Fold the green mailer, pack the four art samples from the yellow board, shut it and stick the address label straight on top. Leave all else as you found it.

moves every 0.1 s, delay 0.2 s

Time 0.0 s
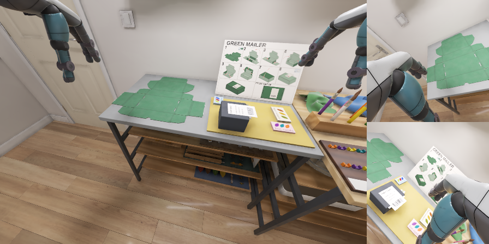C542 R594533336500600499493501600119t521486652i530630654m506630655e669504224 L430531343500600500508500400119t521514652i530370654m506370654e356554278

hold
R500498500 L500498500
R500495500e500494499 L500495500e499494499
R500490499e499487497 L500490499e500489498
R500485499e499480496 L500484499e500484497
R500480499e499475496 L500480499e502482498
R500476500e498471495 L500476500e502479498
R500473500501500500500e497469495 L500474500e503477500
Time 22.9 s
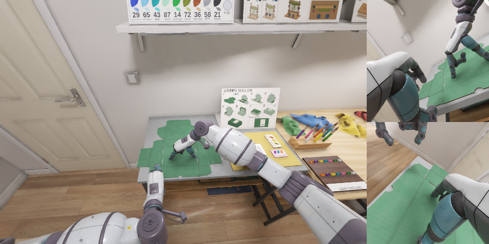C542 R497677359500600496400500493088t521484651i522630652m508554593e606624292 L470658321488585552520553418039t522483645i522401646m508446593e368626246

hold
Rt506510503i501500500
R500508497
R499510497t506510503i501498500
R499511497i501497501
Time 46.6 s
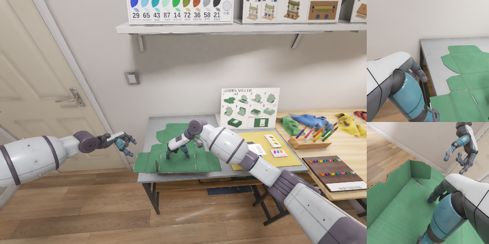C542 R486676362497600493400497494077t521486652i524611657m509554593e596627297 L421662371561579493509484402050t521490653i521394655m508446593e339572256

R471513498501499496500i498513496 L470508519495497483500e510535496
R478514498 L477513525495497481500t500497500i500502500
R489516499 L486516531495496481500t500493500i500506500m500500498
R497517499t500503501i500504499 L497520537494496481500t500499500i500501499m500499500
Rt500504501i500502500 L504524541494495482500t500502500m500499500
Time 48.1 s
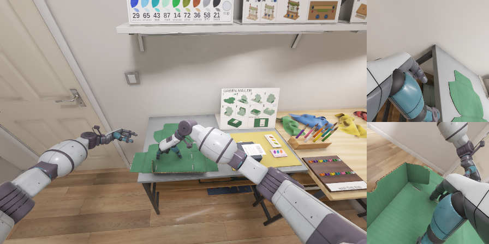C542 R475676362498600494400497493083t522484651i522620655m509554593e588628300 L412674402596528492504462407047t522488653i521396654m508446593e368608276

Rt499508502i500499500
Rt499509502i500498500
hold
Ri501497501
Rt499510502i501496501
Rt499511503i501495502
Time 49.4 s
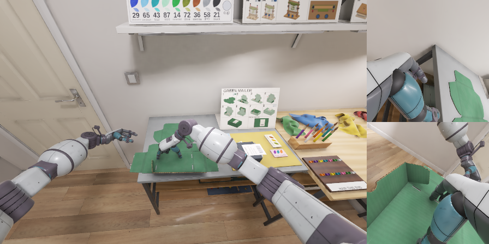C542 R475676362498600494400498493081t521486651i522620656m509554593e588628300 L412674402596528492504463407047t522488653i521396654m508446593e368607277

hold
Ri500498500
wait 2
Ri501496501
R498517499
hold
Ri501495501
hold
Ri500494501
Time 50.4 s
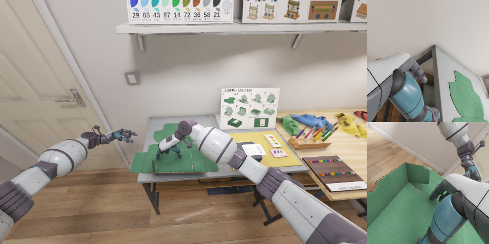C542 R475676362498600494400498493081t521486651i522620655m509554593e588628300 L413674402596528492504463407047t522488653i521396654m508446593e368607277

hold
Ri500494502
Ri501494502
Ri501493502
Ri501494501
Ri500495501
Ri500496500
Rt500505501
Ri500497500
hold
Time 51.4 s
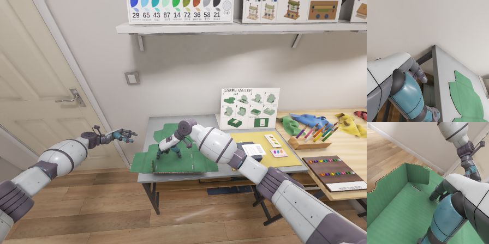C542 R475676362498600494400498493080t521487651i522620655m509554593e588628300 L413674402596528492504463407047t522488653i521396654m508446593e368607277

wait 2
Ri501495502
hold
Ri501494502
Ri500495501
Ri500496500
Ri500498500
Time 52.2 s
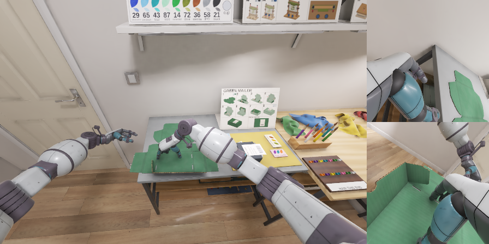C542 R475676362498600494400498493079t522487651i522619656m509554593e588628300 L413674402596528492504463407047t522488653i521396654m508446593e368607277

Ri500499500
hold
hold
hold
hold
Ri500499500
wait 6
Ri500498500
hold
hold
R500507499i500497501
R503495500i500496501
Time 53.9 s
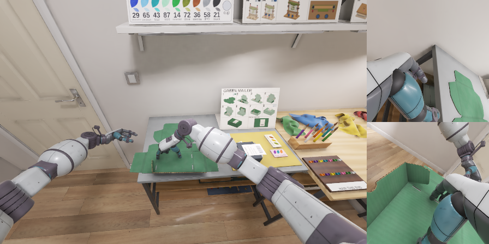C542 R475676362498600494400498493080t522487651i522620655m509554593e588627300 L413674402596528492504463407047t522488653i521396654m508446593e368607277

R515489508i501495502
R532488517500501498500t501500500i501495501
R547494522500502499500t500496500i500508498
R552499524500503499500t500495500i499512497
R553501526i499512497
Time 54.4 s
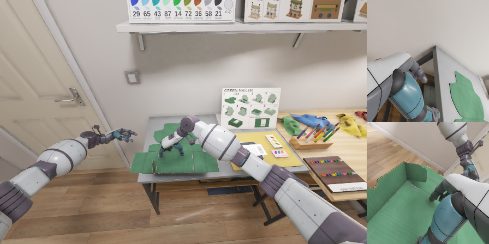C542 R485672365501600494400501494074t522491652i522616656m509554593e595624300 L413673402596528492504463407047t522488653i521396654m508446593e368607276

R552501527500502499500
R550501525500502499500
R548502524500503499500i500501500
R535505517 L500502499
R520509509
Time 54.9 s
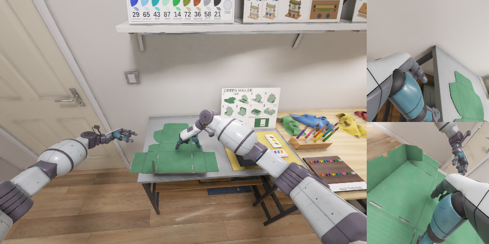C542 R511671378502600495400502498085t521486652i521629653m509554593e606618299 L413674402596528492504462407047t522488653i521396654m508446593e368607276

R506512502e501499500
R501512500
R500509500
R500506499
hold
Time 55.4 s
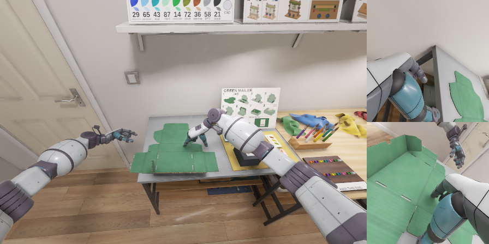C542 R518675382502600495400502499086t521486652i521630653m509554593e607618298 L413674402596528492504463407047t522488653i521396654m508446593e368607276

hold
hold
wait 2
R500502499
R501503499
hold
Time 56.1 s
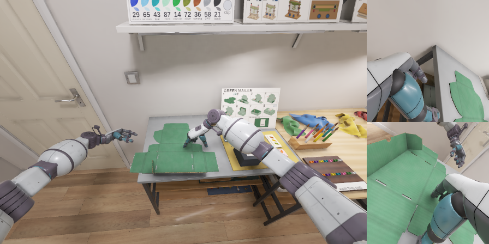C542 R518676382502600495400502499086t521486652i521630653m509554593e607618298 L413674402596528492504462407047t522488653i521396654m508446593e368607276

hold
hold
R500502500
R500504500500500502500i501499500
R501506500500500504500i501499501
R501506500500500505500
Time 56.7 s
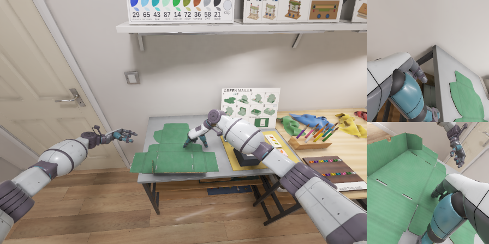C542 R518677382501600495400500499086t521486652i521630653m509554593e607618298 L413674402596528492504462407047t522488653i521396654m508446593e368607276

R498505500500500504500
R487505500
R477505500499499501500
R469503501499498501500t500505502
R469503501t501507503
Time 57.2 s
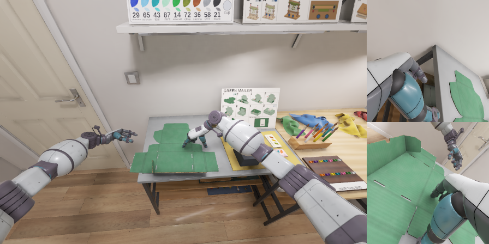C542 R514677382496600495400496499090t521481650i522629653m509554593e604620298 L412674402596528492504462407047t522488653i521396654m508446593e368607277

R468502501500499502500t500509503i499501500
R469502501500499502500t500510503
R468502501t500510503
R469502501500499501500
R469502501500498501500t500508503i500501500
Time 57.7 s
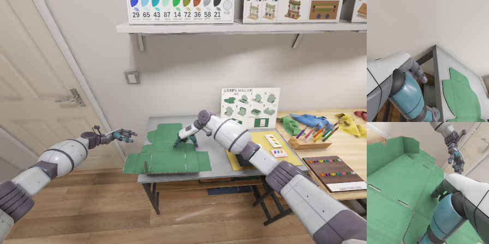C542 R499677383496600494400496497087t521484651i521629653m509554593e594621303 L413674402596528492504462407047t522488653i521396654m508446593e368607277

R472502501
R483502500t500508503
hold
R499503500t501506502
R499503500500500502500
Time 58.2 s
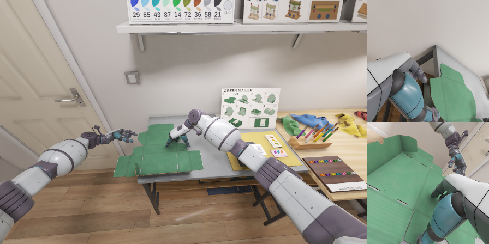C542 R489677383497600494400497495084t521488652i521629653m509554593e587622306 L413674402596528492504462407047t522488653i521396654m508446593e369607276

hold
Rt500504501
hold
hold
hold
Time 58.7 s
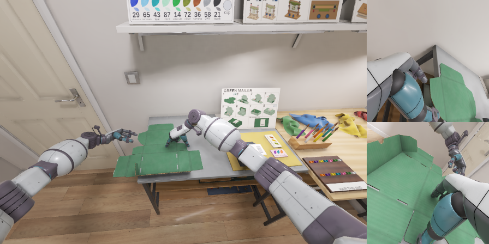C542 R489677383497600494400496495084t522487652i521629653m509554593e587622306 L413674402596528492504462407047t522488653i521396654m508446593e368607276

Rt500504501
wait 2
Rt500503501
hold
Rt500502500
Rt500499499
Rt500496498
Rt499494498
hold
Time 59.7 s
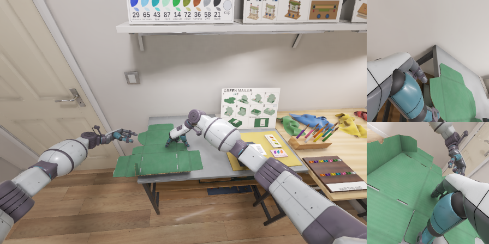C542 R489677383496600494400496495085t522487651i521629653m509554593e587622306 L413674402596528492504462407047t522488653i521396654m508446593e368607276

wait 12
Rt501500500
hold
hold
hold
hold
hold
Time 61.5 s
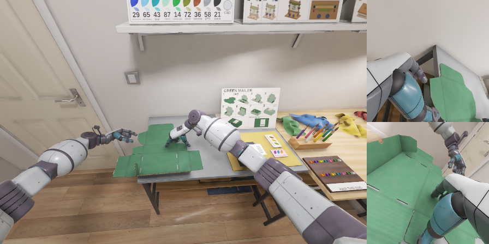C542 R488677383496600494400495495090t521481649i521629653m509554593e587622305 L413674402596528492504462407047t522488653i521396654m508446593e368607276

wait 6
Rt500501500
hold
hold
Rt499499500
hold
Rt500499500
Rt500501500
Rt500501500
R501499500
R501491498t500499500 L499501498
R498485494t500501500 L499501497500499500500
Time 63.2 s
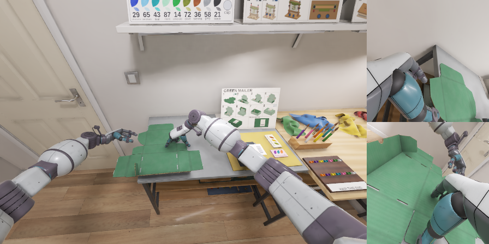C542 R488677383496600494400495495090t521481649i521630653m509554593e587622305 L413674402596528492504462407047t522488653i521396654m508446593e368607276

R487487483500499500500t500503502 L498501496
R476494472500498499500t501505503 L498502495500499500500
R469499465500498498500 L498503495500499500500
R468499465501498498500 L498503496500498500500
R469501465500498498500 L498501497
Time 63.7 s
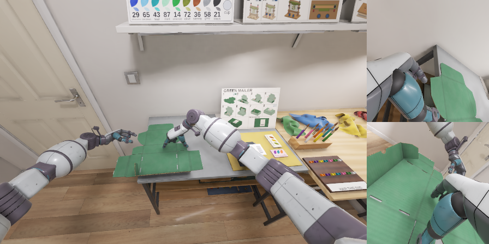C542 R483673375497600494400496493086t521485651i521630653m509554593e587624304 L412675400596528493505462408047t522488653i521396654m508446593e366608274

R474504469500498498500 L499502496500499500500
R483507482 L499502496500499500500
R492510493 L498502496
R498513499 L498502496500499500500
R500513500 L499501497500499500500
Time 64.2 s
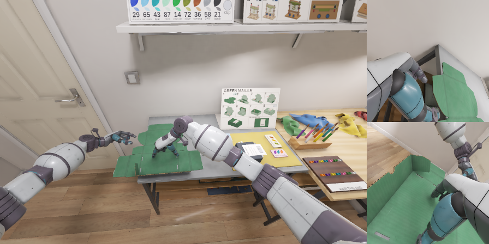C542 R470674362500600496400500491086t522486652i521630653m509554593e584627301 L411676398596528496507462408047t522488653i521396654m508446593e365608271

L500501498500499500500
hold
hold
Rt500502501i501500500
R502506500
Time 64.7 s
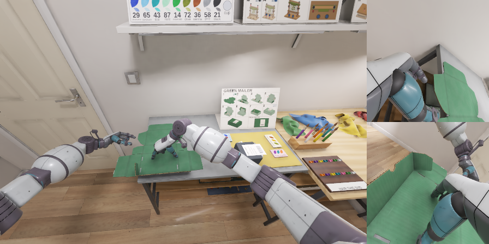C542 R470677362500600495400500491087t521485651i521629653m509554593e583628301 L411676397596528497508462408047t522488653i521396654m508446593e364608270

hold
Rt500503501
L500498500
R501506500 L500498499
Rt500503501
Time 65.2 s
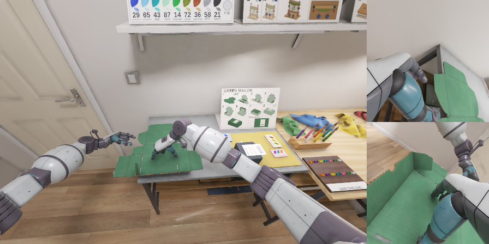C542 R470676362500600495400500491087t521485651i521630652m509554593e583628301 L411676397596528497508462408047t522488653i521396654m508446593e364608270

hold
Rt500504501i501499500
hold
hold
Ri501497501
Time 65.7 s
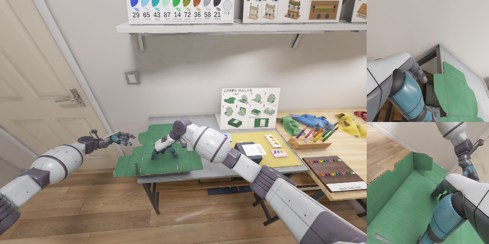C542 R470677362500600495400500491087t521485651i522630652m509554593e583628301 L411676397596528497508462408047t522488653i521396654m508446593e363608269

Rt500505502i501495502
Ri501493503
R501509500i501491503
R501511500t500506502i501490503
R502512500i501490502
R502513500i501490502
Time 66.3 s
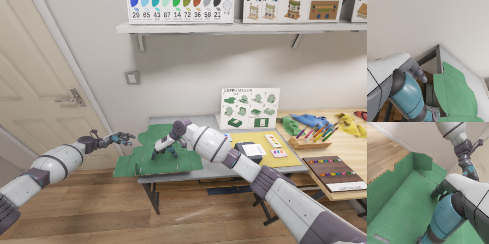C542 R469677362500600496400499491087t522484651i522628653m509554593e583628301 L411676397596528497508463408047t522488653i521396654m508446593e363608269

R503513500t500508503i501489503
Ri501488503
R503514500t500509503i501487504
Rt500509503i501485504
Rt500510503
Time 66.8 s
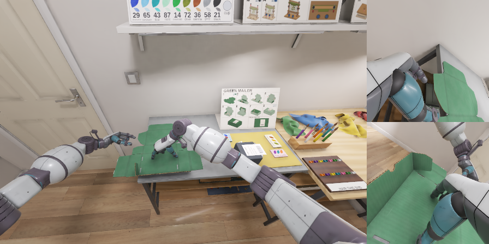C542 R469677362499600496400499491086t522484651i522627653m509554593e583628301 L411676397596528497508462408047t522488653i521396654m508446593e364608270

hold
Rt500511503i502486503
Rt500512503
Rt500513504 L499500502
hold
Rt500514504
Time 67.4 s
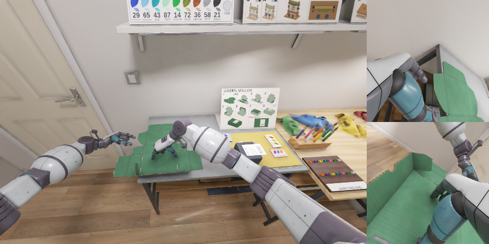C542 R469677362499600496400499491087t522483651i522627653m509554593e583628301 L411676397596528497508462408047t522488653i521396654m508446593e363608270

Rt500514504
Rt500515504
hold
Rt500515504
hold
Rt500516504
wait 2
R503514497507500500500t500517504i501485503 L507512504
R503515495514500501500 L514520506
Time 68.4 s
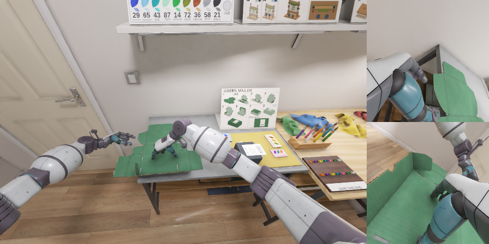C542 R469677362499600496400499491086t522485651i522627653m509554593e583628301 L410676397596528497508463408047t522488653i521396654m508446593e363608270

R503515494518499501500 L522519505
R503516495519499501500 L523507505
R503516495519499501500t501515504 L522498504
R502517495519499501500 L518493503e494494499
R502517496519499501500 L510486503500500501500
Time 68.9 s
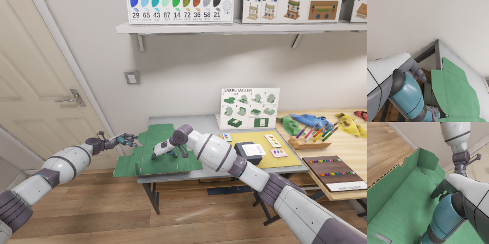C542 R470676361497597525400499491083t520487652i520627653m509554593e591632293 L420680399596528497508463408046t522488653i521396654m508446593e368612272

R502517496519499501500t503513504 L505481503499501501500
R502517497519500501500i504486504 L505475504498506503500
R502516497518500501500t505512504 L508473504497512506500i500499501
R502515499512499500500t506511504i505486504 L509471505496516508500
Rt508510503 L509473503496518509500t500502500i501499501
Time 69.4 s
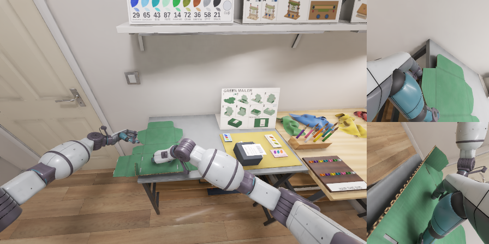C542 R470677360493583555400498491080t517489652i519625653m509554593e598638281 L425669399594533489503461408047t522488653i521396654m508446593e363604274

Rt509510503i506487503 L507474501496519508500i501499500
R502513502499500498500t510509503i507488503 L506476498497520508500t500503500i501498500e507474528
L505477497498520508500
Rt510508502 L505478496500520507500
Ri508489503 L505484494501521505500i501502500
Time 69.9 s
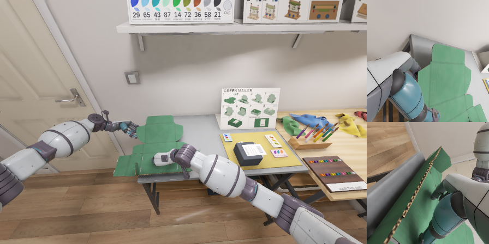C542 R470677360493580560400498491081t519488652i520624654m509554593e598639279 L427657397581544460482455413051t522490653i521391655m509446593e365591287

Rt510509502 L505488493503522504500
L505490492504522502500
Rt511508503i509489504 L505492491504522501500i501504501
L504498490505521499500m500499501
Ri509489503 L504504490505520497500i501504501
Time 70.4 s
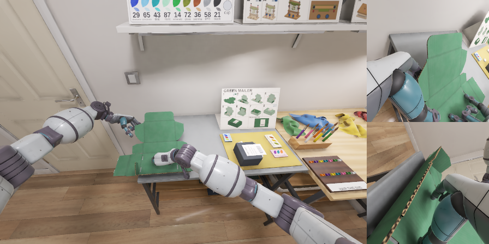C542 R470677360493580560400498491081t520488652i520624654m509554593e598639278 L427650392560552439456458421052t522491653i521392654m509446592e371587295

Rt511507503 L503514488505519494500
Rt511506502i508490502 L502521487506518492500e524511514
Rt512506502i508490503 L502526485506517490500e523514511
Rt512505502 L502525485507515489500e521515508
Ri508489503 L503527484507511490500
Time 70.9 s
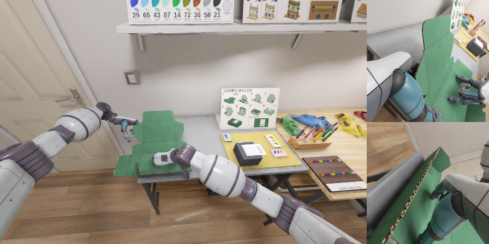C542 R470676360493580560400498491080t521488652i522623654m509554593e598639279 L427657385545554429430472435051t522491653i522393655m509445593e381591301

Rt512504502 L503523484508507491500i501502499
L503518482507505492500
L503511480505504493500
Rt512504502 L503501478503502496500i501503500
L503493475i501504501
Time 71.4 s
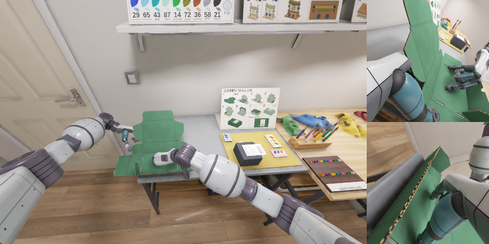C542 R470676360492580560400497491081t521487652i522623655m509554593e598639279 L428667376544556430419491442052t522491653i521392654m509445593e382599297

Rt512504502 L502492472e468498472
Rt512503501 L502497470i502505501e472498473
L503503471i502506501
Ri507490503 L503507473
L502506482
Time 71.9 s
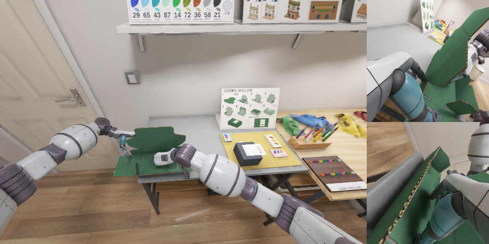C542 R469676360492579560401497490081t521487652i523622655m509554593e598638279 L429665363545557431419493442052t522491653i521391654m509445593e367599284

Rt512503501 L501504492i502507500
Ri506490502 L500500505
L500498515
Ri505491502 L498497522i502508501
L498500525
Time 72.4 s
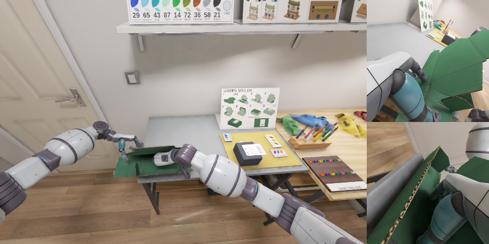C542 R469676360491579560401497489082t521486652i523622655m509554593e599638279 L430665362545556431419493441051t522491653i522395654m509445593e367600282

L495504525499500501500
Ri504490502 L493508523499498503500t500498500i499502500
L488512520499494505500e508495511
L485515516499491507500i499500500
L488511510i499497499
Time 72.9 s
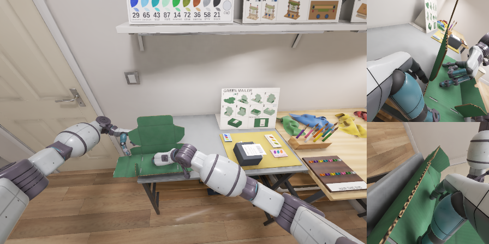C542 R469676360491580560401497489082t521486652i523622655m509554593e598638279 L427667373546556431421490439047t522490653i522399655m509445593e375599292

Rt512503501 Li499496499
L500503502500500501500
L500502502i500498500
hold
Ri504490503
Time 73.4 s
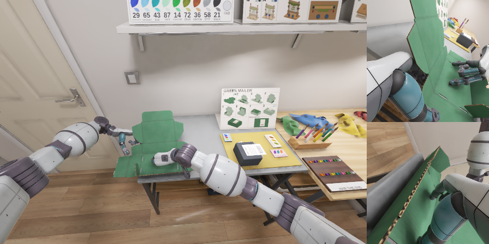C542 R469676360491580560401497488082t521486652i523622654m509554593e599638279 L424670375547558434425486435049t522489653i521395654m509445593e375599292

hold
L500503502
L500504502
hold
Rt512504501i504491502
hold
